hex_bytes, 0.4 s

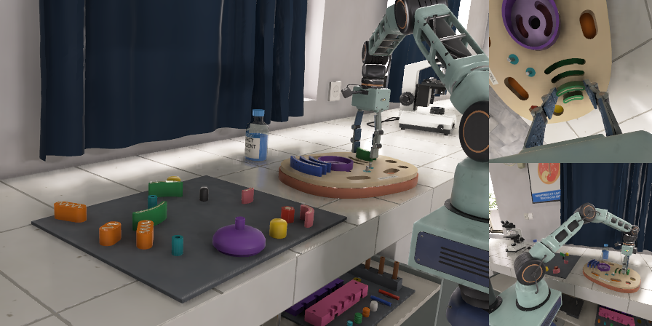R 378 327 1491, 1 100 0, -54 0 84, 63. Base. Camera 400, 1 25 97, 100 -5 0

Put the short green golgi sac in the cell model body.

7F87FC8518008008009D4800800800
